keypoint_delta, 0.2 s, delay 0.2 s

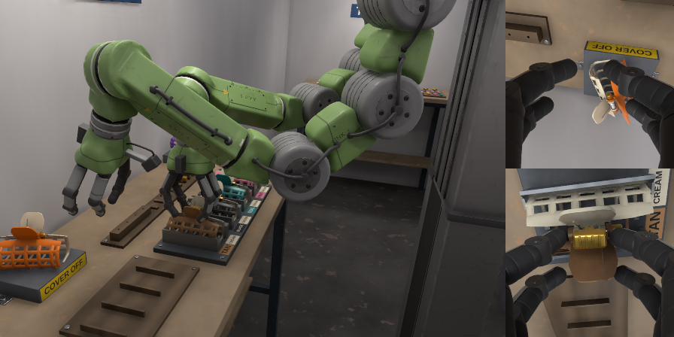R -112 394 785, 0 100 0, 94 0 -35, 34, tips 18 -26 147, 18 24 147, -18 29 147, -18 -29 147. L -259 314 656, -29 92 25, -25 17 -95, 20, tips 19 18 147, 18 -18 147, -18 -40 147, -18 41 147. Base. Camera 1333, 2 35 94, 100 -4 0

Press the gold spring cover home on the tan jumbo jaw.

R501500500495500501503501498t500499500i500503500m500500500r500500500 L500500500501499504499501496t500500500i500500500m500500500r500500500 B500500500
